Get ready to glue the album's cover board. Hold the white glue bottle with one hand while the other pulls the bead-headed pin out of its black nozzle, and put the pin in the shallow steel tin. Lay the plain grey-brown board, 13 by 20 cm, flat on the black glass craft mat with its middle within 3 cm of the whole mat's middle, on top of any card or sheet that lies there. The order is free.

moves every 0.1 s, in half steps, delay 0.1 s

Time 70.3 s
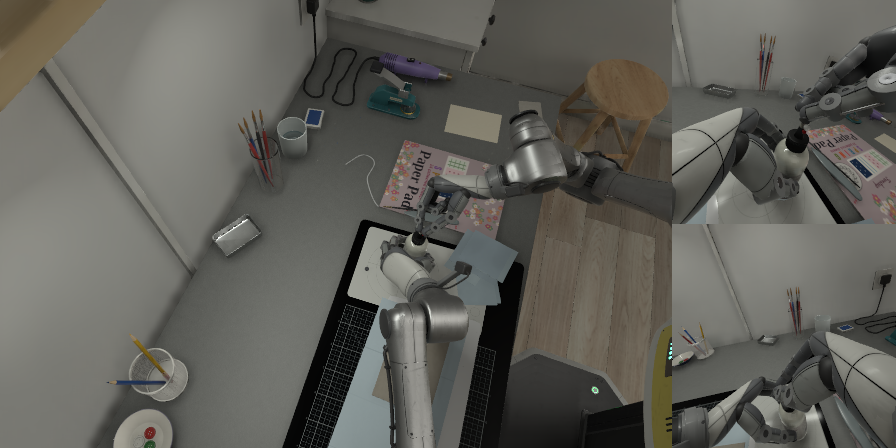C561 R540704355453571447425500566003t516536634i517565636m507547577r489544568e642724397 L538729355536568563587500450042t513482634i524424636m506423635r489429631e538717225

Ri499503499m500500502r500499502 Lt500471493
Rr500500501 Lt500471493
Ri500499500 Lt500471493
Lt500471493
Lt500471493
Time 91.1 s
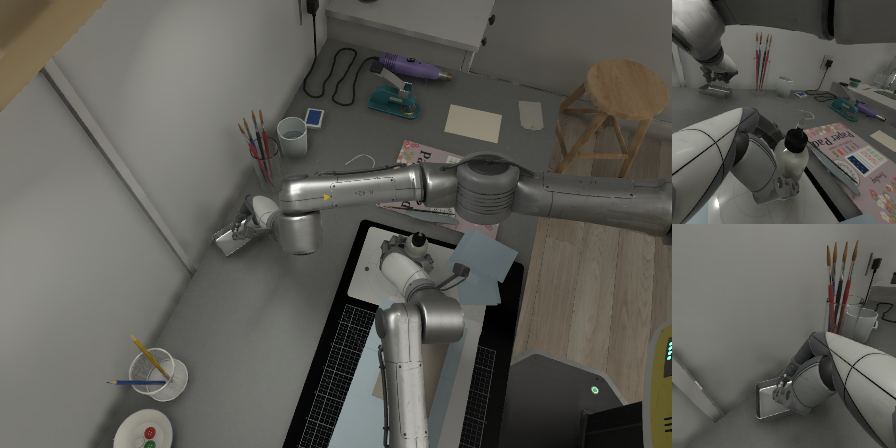C561 R442731367438578489483500599000t517539634i518556634m507549567r489546560e563674357 L538728355539568562585500447043t513482634i525423636m507422636r489429631e535713224

R504530501t499511496
R503522506t499511497 L497496492t500500499i499499500m500499499r500498500
R505522503t499511497 L491490481t500501500i500499500m500498500r500498500
R506512501t499511497 L483482468t499504500i500494500m500494500r500494500
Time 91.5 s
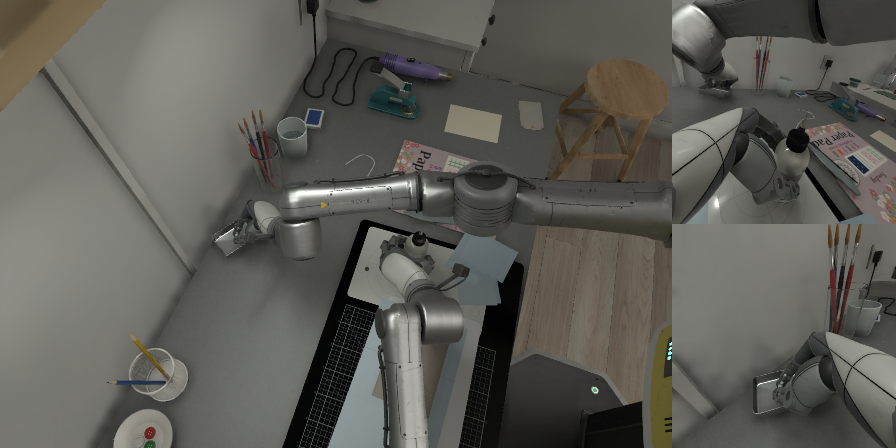C561 R441737368438578490484500599000t517539634i518556634m507549567r489546560e561673349 L538728354539568562585500447047t513484634i524421636m507421636r489428631e535712223

R508504497t499511496 L478474459t499506500i500489499m500491500r500488500
Rt499511496 L473466453t499507500i500487499m499490500r500487500
Rt499511496i502490497 L473458452t499508500i500489500m499490500r500486500
Rt499511496 L473452453t499508500i500491500m499490500r500484500
